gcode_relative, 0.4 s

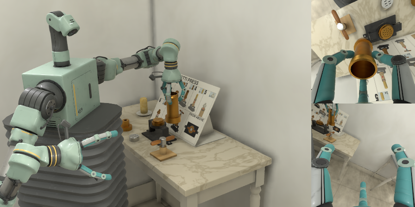R 325 -307 284, 60 77 -21, 78 -62 -5, 142, tips 0 -82 147, 71 41 147, -71 41 147. L 363 351 229, 1 -1 -100, -86 51 -1, 49, tips 0 32 146, 28 -16 146, -28 -16 146. Base. Camera 819 -1272 807, -30 90 -33, 95 30 -4

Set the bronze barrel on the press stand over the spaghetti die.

T1 G91 G1 X-0.1 Y0.4 Z0.1
T2 G91 G1 X-63.6 Y42.6 Z3.5 A0.3 B0.0 C7.8 S34.1
